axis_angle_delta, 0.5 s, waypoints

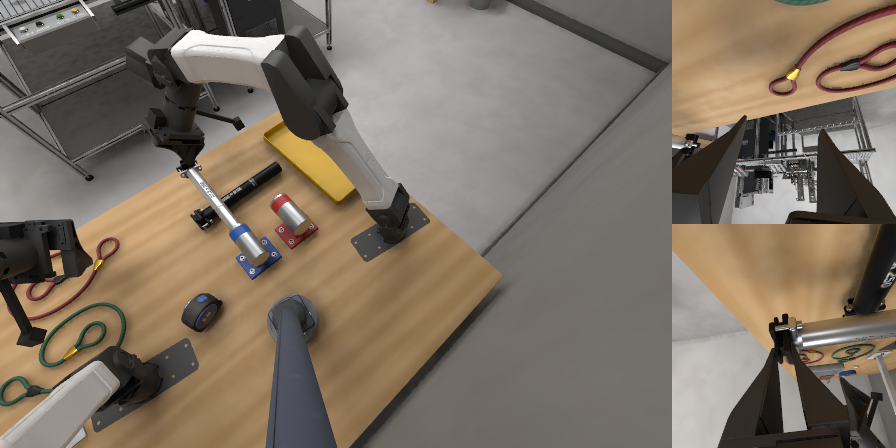R 441 29 96, -5 62 -78, -99 -14 -5, 17. L 310 313 110, 58 -16 -80, 44 89 15, 75. Camera -108 -33 624, 37 -24 -90, -54 -84 0

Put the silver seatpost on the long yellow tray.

right position: 5.6 -1.0 1.5; rotation: 0.96 -0.23 0.13 10.8; gripper: 0.7
left position: 0.0 0.0 0.0
